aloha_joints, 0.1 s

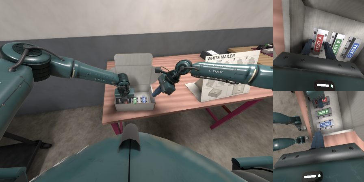R joints 88 51 -101 105 -73 55 -44, 449 -127 119, 0 50 -86, 100 0 0, 0. L joints 96 13 -124 89 -94 55 78, 484 47 22, 16 0 -99, -1 -100 0, 42. Torso joints 394. Base. Head -3 47. Camera 109 -4 521, 68 -4 -73, -5 -100 0
[1.668, 0.226, -2.169, 1.555, -1.633, 0.959, 1.361, 0.38, 1.541, 0.890, -1.756, 1.824, -1.277, 0.964, -0.773, 0.00, 0.394, 0.000, 0.000, 0.000, -0.052, 0.822]

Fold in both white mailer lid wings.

[1.724, 0.250, -2.138, 1.597, -1.594, 1.003, 1.351, 0.38, 1.542, 0.892, -1.756, 1.827, -1.277, 0.965, -0.772, 0.00, 0.394, 0.000, 0.000, 0.000, -0.050, 0.822]
